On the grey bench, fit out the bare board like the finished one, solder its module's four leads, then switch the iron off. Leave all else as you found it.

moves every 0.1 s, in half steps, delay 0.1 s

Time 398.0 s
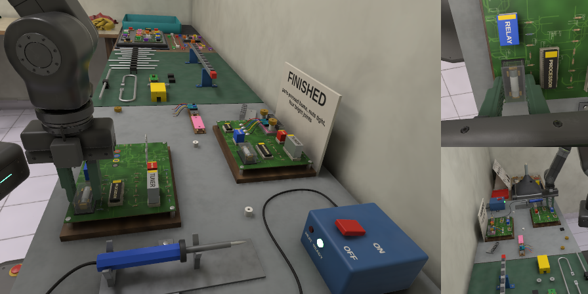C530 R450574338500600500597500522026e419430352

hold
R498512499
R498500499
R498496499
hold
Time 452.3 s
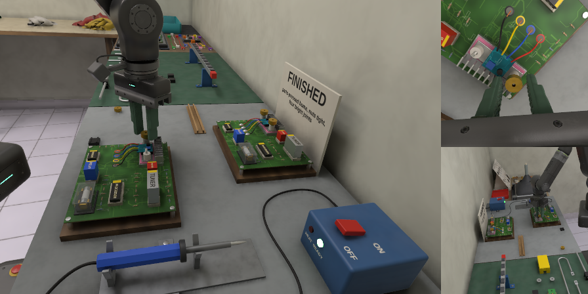C530 R464569384500600500403500526031e416432374

R499498497500390500500
R499498497500388500500
R498500499500388500500
R498500499500390500500
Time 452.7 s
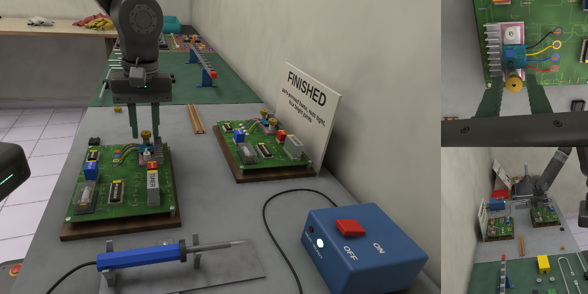C530 R464569383500600500412500453031e416432374

R500498500500390500500
R499498497500396500469
R499500497501436498500
R498500499503478499500
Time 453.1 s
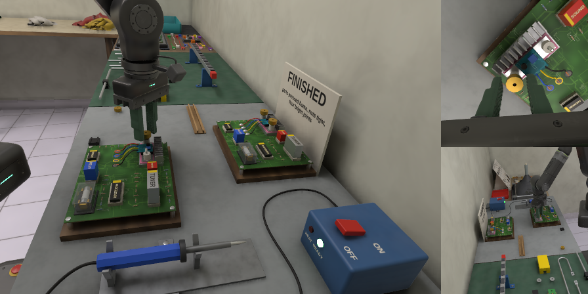C530 R465569383500600500462500407031e416432374

hold
hold
hold
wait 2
R501498498500548500500
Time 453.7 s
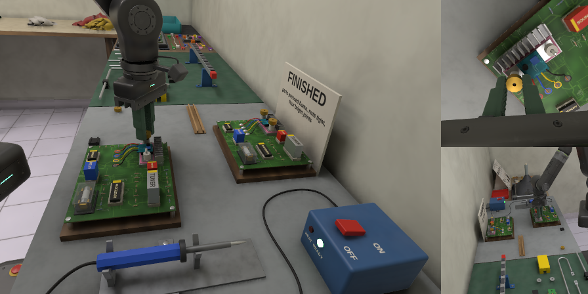C530 R464569383500600500464500407019e416432374

R501498498500596500500
R501498498500610500500
R499498497500612500500
R499498497499612502500
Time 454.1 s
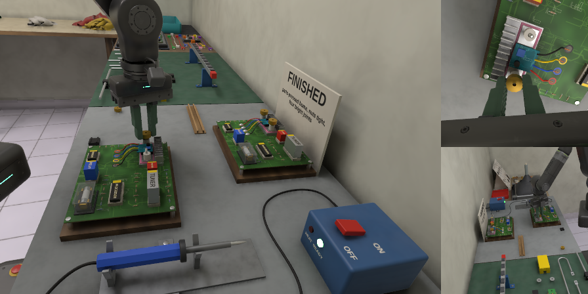C530 R465569384500600500405500469019e416432374

R499498497499612502500
R499498497500612500500
R497498497500610500500
R497498497500610500500
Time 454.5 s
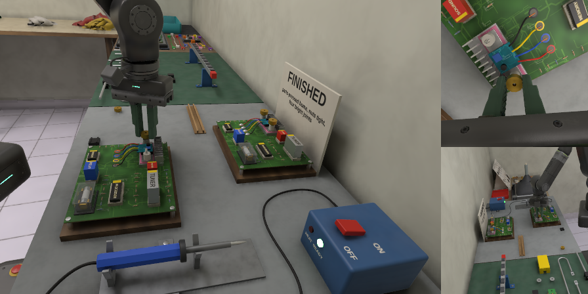C530 R465569384500600500409500542019e416432374

R496498499500612500500
R496498499500612500500
R496498499500610500500
R496498499500610500500
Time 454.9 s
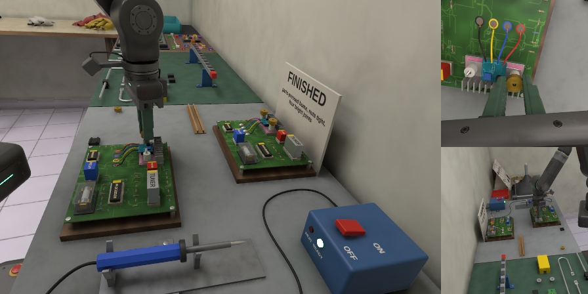C530 R465569383500600500472500596019e416432374

R496498499500612500500
R496498499502612501500
R496498500502612501500
R496498500500610500500
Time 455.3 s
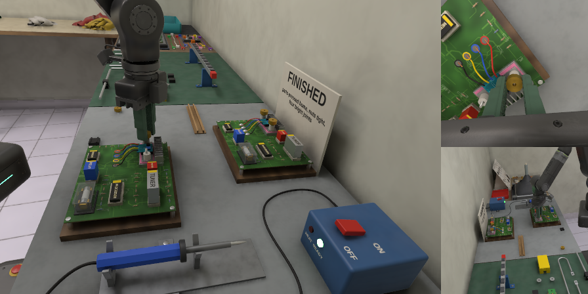C530 R465569383500600500563500578019e416432374

R496498500500610500500
R496498500500612500500
R497498501500612500500
R497498501500612500500
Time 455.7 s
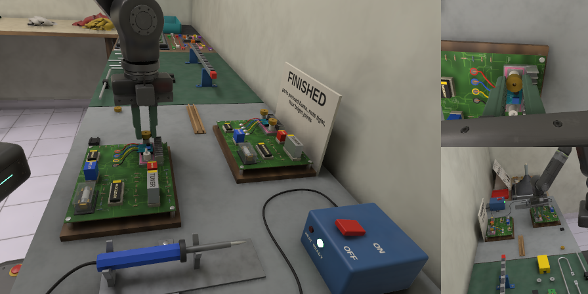C530 R465569383500600500599500515019e416432374

R497498501500610500500
R497498501500610500500
R499498502500604500511
R499498502500564500500
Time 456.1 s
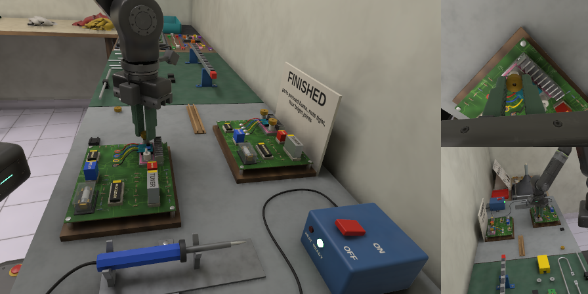C530 R464569383499600500574500433019e416432374

R499498502501522498500
hold
hold
hold
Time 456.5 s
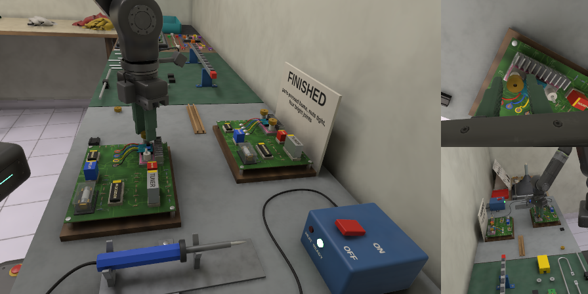C530 R465569384500600500571500430030e416432374

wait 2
R498498499500454500500
R498498499500406500500
R499498497500390500500
R499500497500390500500
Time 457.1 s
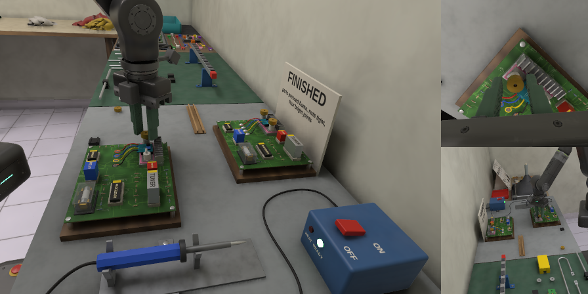C530 R465569383500600500598500479030e416432374

R498500499500390500500
R498500499500390500500
R498498499500390500500
R499498497500390500500
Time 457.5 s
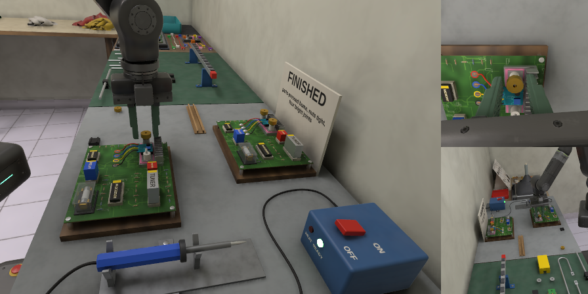C530 R465569383500600500586500550030e416432374

R498498499500390500500
R498500499500390500500
R498500499500390500500
R501500498500390500500
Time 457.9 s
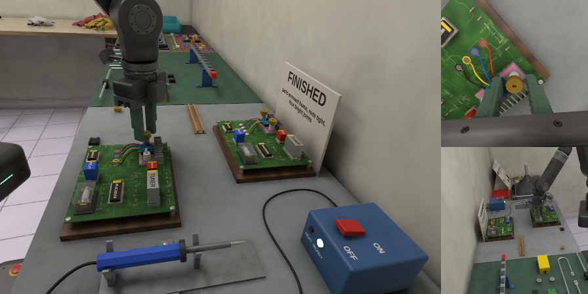C530 R464569384500600500509500600030e416432374

R501498498500390500500
R498498499500390500500
R498498499500390500500
R498500499500390500500
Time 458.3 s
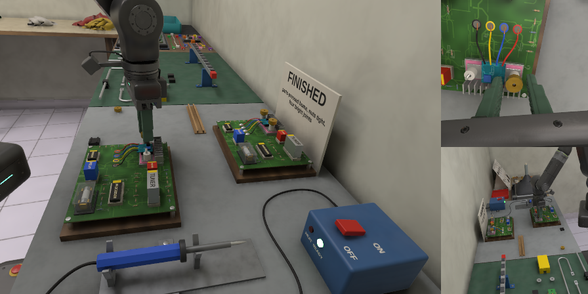C530 R465569384500600500432500573030e416432374

R499500497500390500500
R499500497500390500500
R498498499500390500500
R498498499500388500500
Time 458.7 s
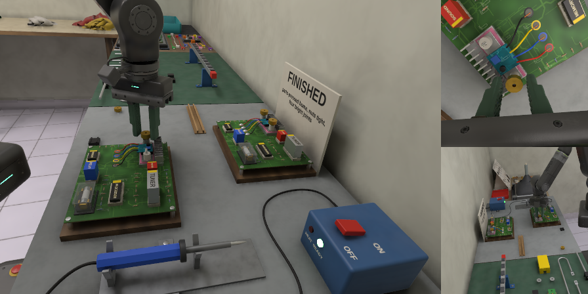C530 R465569383500600500400500508030e416432374

R498498499500388500500
R498500499500390500500
R498500499500390500500
R499498497500390500500
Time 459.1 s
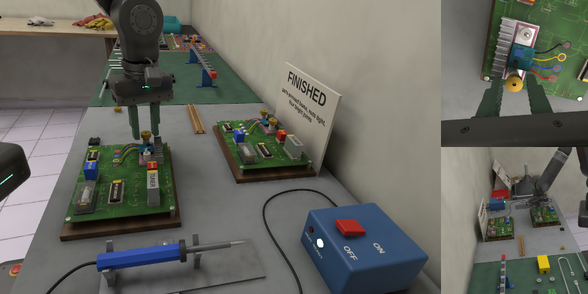C530 R464569384500600500428499430030e416432374

R499498497502390501500
R498500499502398501470
R500500500501438498500
R498498499501478498500
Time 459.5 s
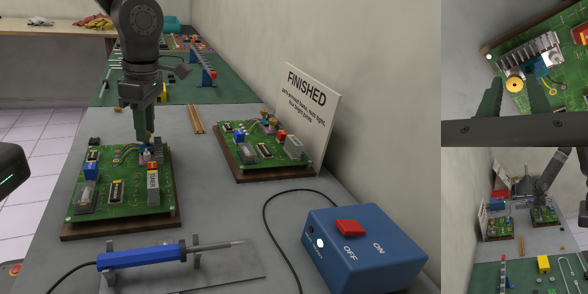C530 R465569384500600500497500400030e416432374

R499498497500496500500
hold
hold
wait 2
R500500500500548500500
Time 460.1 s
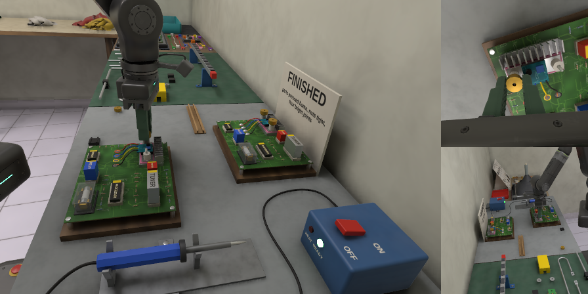C530 R464569383500600500501500400019e416432374

R500500500500594500500
R500500500500610500500
R500500500500610500500
R498500499500610500500
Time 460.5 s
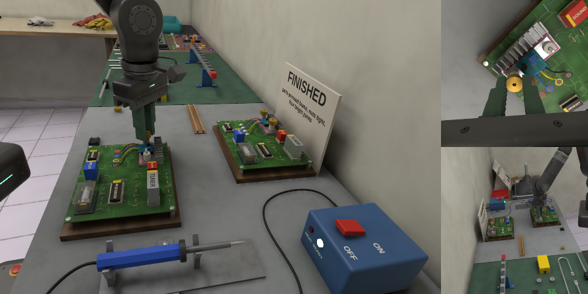C530 R464569384500600500439500421019e416432374

R499500497500610500500
R499500497500610500500
R499500497500610500500
R499500497500610500500
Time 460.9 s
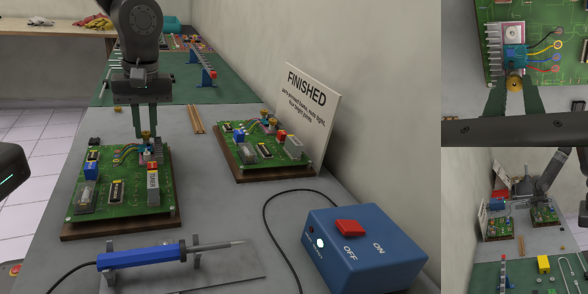C530 R465569384500600500400500493019e416432374

R499500497500612500500
R496500499500612500500
R496500499500610500500
R496500499500610500500
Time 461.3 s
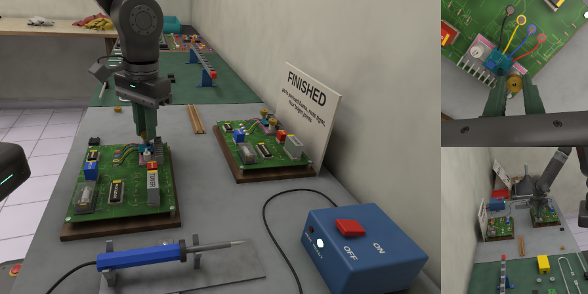C530 R465569384500600500429500570019e416432374

R496498499500610500500
R496498499500610500500
R496498499500610500500
R496498499500610500500
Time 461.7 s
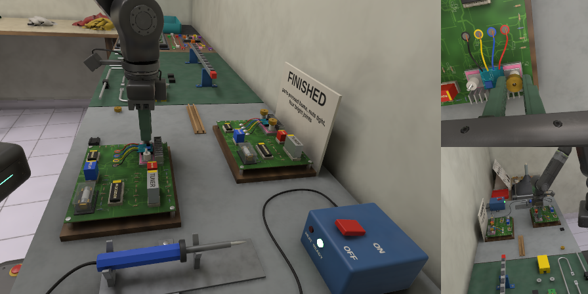C530 R465569383500600500505500600019e416432374

R496498500500610500500
R496498500500610500500
R496498500500612500500
R496498500500612500500
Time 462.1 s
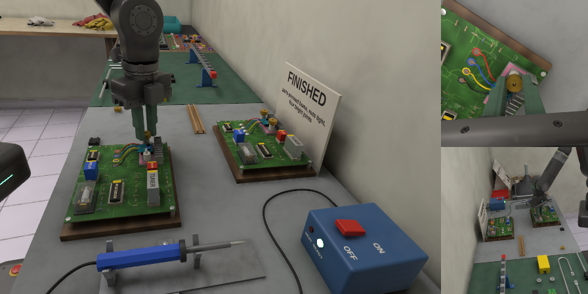C530 R465569383500600500578500562019e416432374

R497498501500610500500
R497498501500610500500
R497498501500610500500
R497498501500610500500
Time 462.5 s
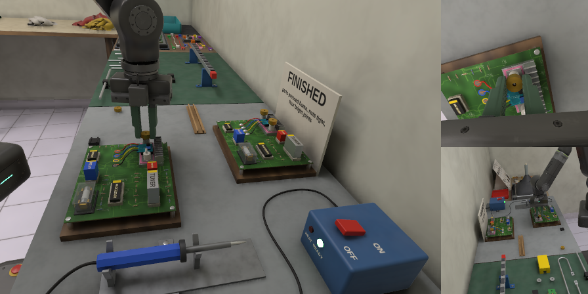C530 R465569383500600500598500482019e416432374

R497498501500602500511
R499498502500564500500
hold
hold
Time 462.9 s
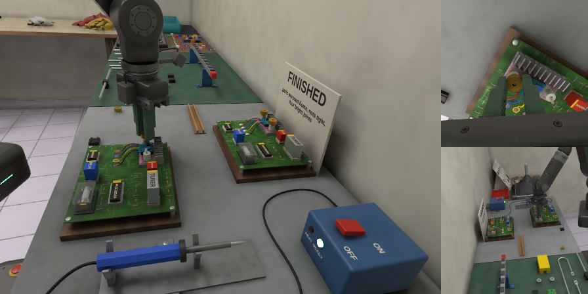C530 R465569383500600500571500430030e416432374

R498500499500500500500
hold
hold
hold
R498498499500452500500
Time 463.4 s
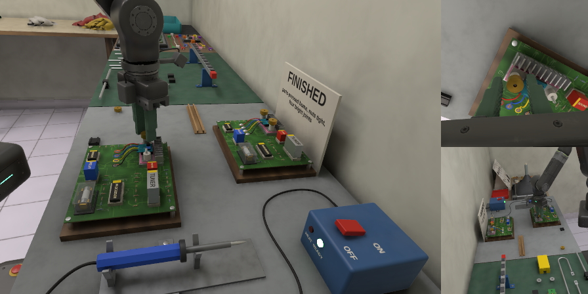C530 R465569384500600500575500434030e416432374

R498498499500406500500
R498498499500392500500
R499498497500390500500
R499500497502390501500
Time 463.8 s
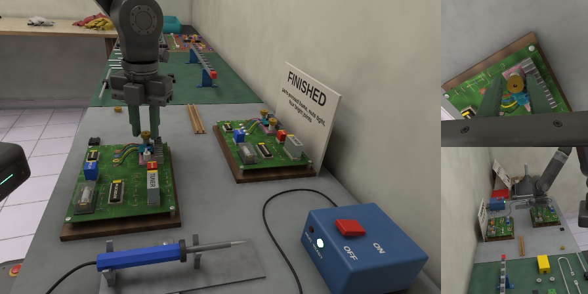C530 R465569383500600500599500510030e416432374

R498500499502390501500
R500498500500390500500
R498498499500390500500
R498500499500390500500
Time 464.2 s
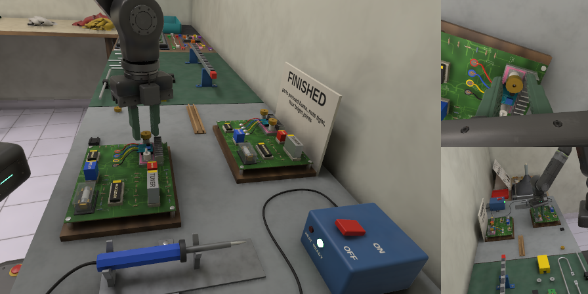C530 R464569384500600500558500581030e416432374

R499500497500390500500
R499498497500388500500
R498498499500390500500
R498500499500390500500
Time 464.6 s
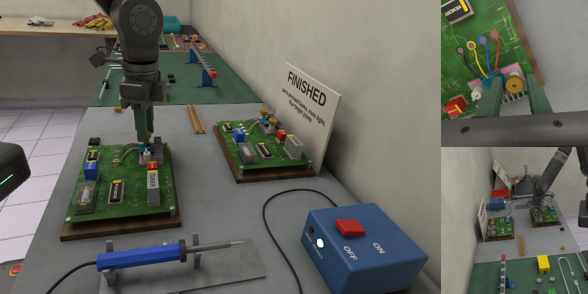C530 R464569384500600500478500598030e416432374

R498500499502390501500
R499498497502390501500
R501498498500390500500
R500500500500390500500
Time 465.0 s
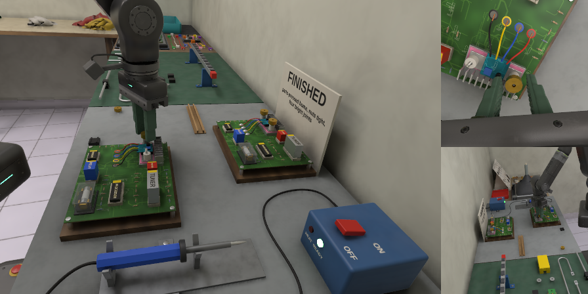C530 R465569383500600500412500548030e416432374

R498500499500390500500
R499498497501390498500
R498498499501390498500
R498500499500390500500
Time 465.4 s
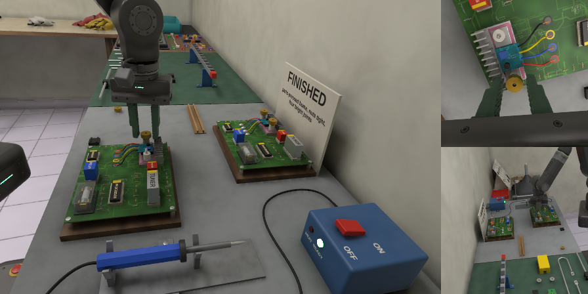C530 R465569384500600500403500477030e416432374

R498500499500388500500
R499498497500390500500
R499498497500390500500
R498498499500390500500
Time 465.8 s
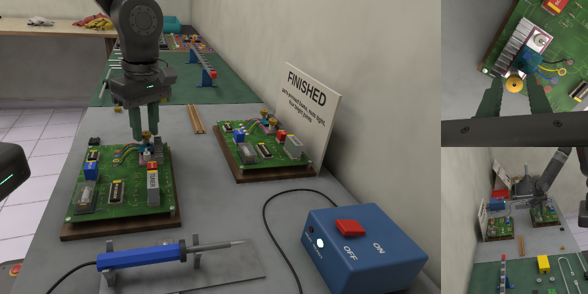C530 R465569383500600500463500407030e416432374

R498500499500398500470
R498500499500436500500
hold
hold
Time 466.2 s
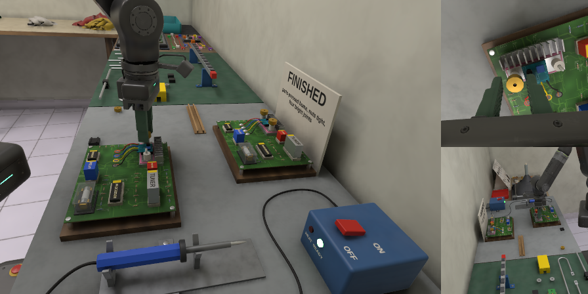C530 R464569383500600499501499400021e416432374

hold
R500498500503500499500
hold
hold
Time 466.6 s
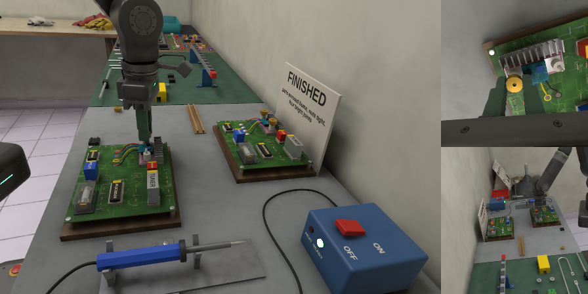C530 R464569383500600500501500400019e416432374

R500498500500546500500
R500498500500594500500
R500498500500610500500
R500498500500610500500
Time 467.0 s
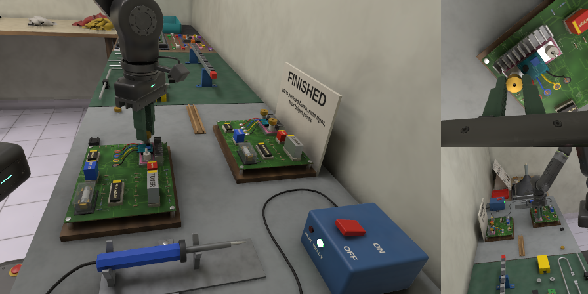C530 R465569383500600500439500421019e416432374

R498498499500610500500
R498498499500610500500
R498498499500610500500
R499498497500610500500
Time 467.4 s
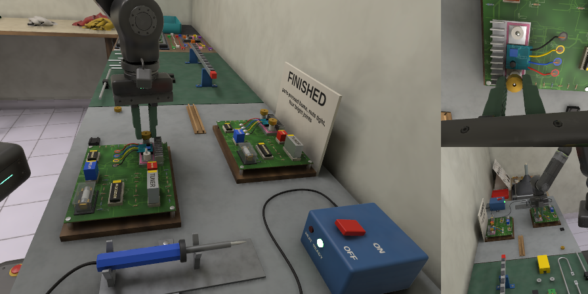C530 R465569384500600500402500483019e416432374

R499498497500610500500
R498498499500610500500
R496498499500610500500
R496498499500612500500
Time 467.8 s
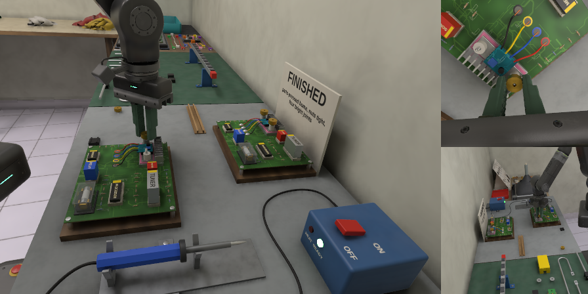C530 R465569384500600500429500570019e416432374

R496498499500612500500
R496498499500610500500
R496498499500610500500
R496498499500610500500
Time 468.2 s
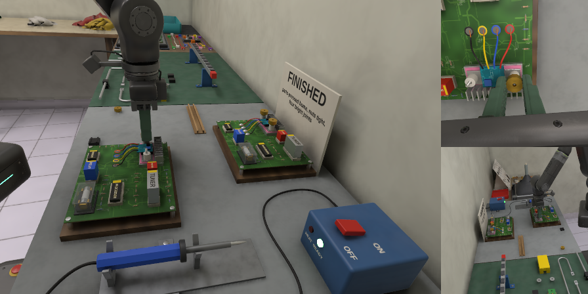C530 R465569383500600500495500600019e416432374

R496498499500610500500
R496498500500610500500
R496498500500610500500
R496498500500610500500
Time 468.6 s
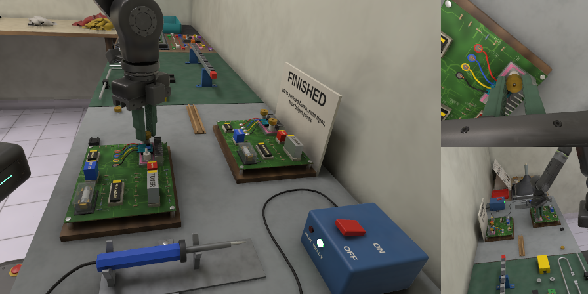C530 R465569383500600500571500570019e416432374

R497498501500610500500
R497498501500610500500
R497498501500612500500
R497498501500612500500
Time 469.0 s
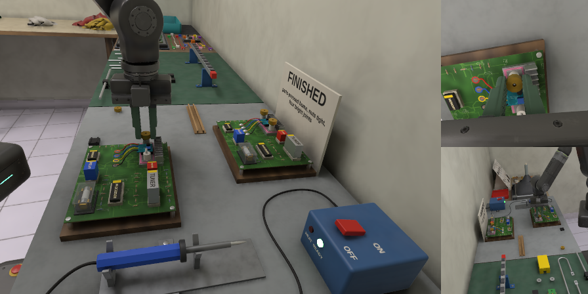C530 R465569383500600500598500482019e416432374

R497498501500610500500
R497498501500602500511
R497498501500564500500
hold
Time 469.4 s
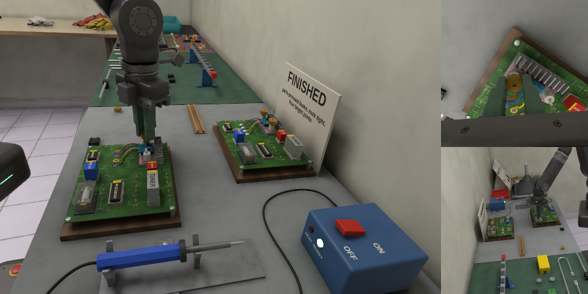C530 R465569383500600500572500431026e416432374

hold
hold
hold
R500498500500450500500
R500498500500402500500
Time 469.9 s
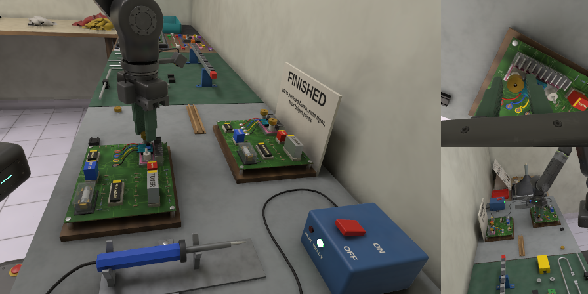C530 R465569384500600500581500442030e416432374

R499500497500386500500
R499500497502384501500
R498500499502384501500
R498498499500384500500
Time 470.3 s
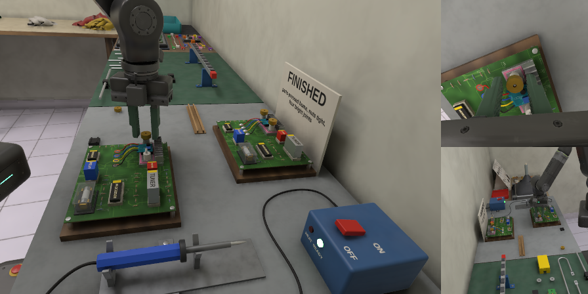C530 R465569384500600500597500526030e417432374

R499498497500384500500
R499498497500384500500
R498500499500384500500
R498500499500382500500
